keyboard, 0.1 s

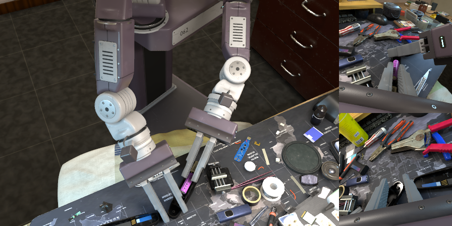R 14 688 297, 46 67 -58, -88 26 -40, 33. L 53 668 374, -41 46 -79, -89 0 46, 12. Camera 1453, 1 77 64, 100 -1 0

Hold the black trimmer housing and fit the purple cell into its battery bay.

R> x2 L> f2 x5
